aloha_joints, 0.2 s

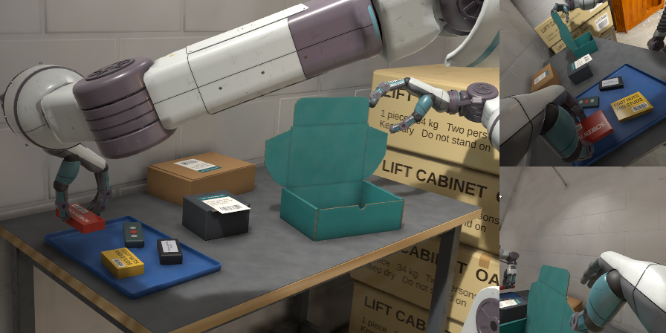R joints 34 24 -11 89 102 -60 -43, 717 -101 258, 8 79 -60, 55 47 69, 67, tips 22 15 153, 29 101 154, 6 102 154. L joints 23 66 -14 69 100 -77 -84, 533 686 90, -4 8 -100, -43 90 9, 45, tips 22 -24 154, 30 -89 155, 5 -90 154. Torso joints 555. Base. Camera -784 747 571, 92 -29 -27, -29 -96 6
[0.409, 1.147, -0.245, 1.197, 1.744, -1.351, -1.469, 0.38, 0.022, -0.024, 0.154, 0.030, -0.089, 0.155, 0.005, -0.090, 0.154, 0.592, 0.416, -0.193, 1.547, 1.783, -1.046, -0.754, 0.56, 0.022, 0.015, 0.153, 0.029, 0.101, 0.154, 0.006, 0.102, 0.154, 0.555, 0.000, 0.000, 0.000]

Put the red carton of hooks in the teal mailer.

[0.363, 1.182, -0.216, 1.332, 1.761, -1.335, -1.378, 0.25, 0.022, -0.036, 0.152, 0.030, -0.082, 0.153, 0.006, -0.085, 0.153, 0.592, 0.415, -0.193, 1.544, 1.784, -1.047, -0.756, 0.56, 0.022, 0.015, 0.153, 0.029, 0.101, 0.154, 0.006, 0.103, 0.154, 0.555, 0.000, 0.000, 0.000]
